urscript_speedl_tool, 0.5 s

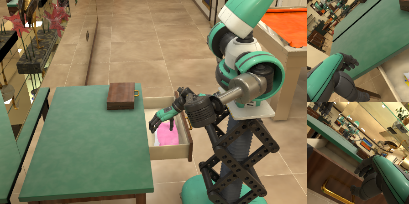R 239 1014 1534, -62 78 -6, -78 -62 -7, 31, tips 15 24 124, 21 70 125, 4 69 125, -13 70 121, -28 72 110. L 40 918 1229, -10 100 -1, 99 10 12, 78, tips 15 0 125, 21 -94 126, 4 -93 125, -12 -94 122, -28 -95 107. Base. Camera 1806, 0 53 85, 100 0 0

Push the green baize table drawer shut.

speedl(in_tool([0.000, -0.082, 0.096, 0.00, 0.00, 0.00]), a=5) # right
rq_move(174) # right
set_thumb([0.000, 0.000, 0.000]) # right
set_index([0.000, 0.000, 0.000]) # right
set_middle([0.000, 0.000, 0.000]) # right
set_ring([0.000, 0.000, 0.000]) # right
set_little([0.000, 0.000, 0.000]) # right
speedl(in_tool([-0.088, -0.024, -0.021, 0.07, -0.01, -0.09]), a=5) # left
rq_move(0) # left
set_thumb([0.000, 0.011, -0.002]) # left
set_index([0.000, -0.013, -0.002]) # left
set_middle([0.000, -0.012, 0.000]) # left
set_ring([0.000, -0.013, -0.002]) # left
set_little([-0.001, -0.012, -0.006]) # left
set_base([0.000, 0.000, 0.000])
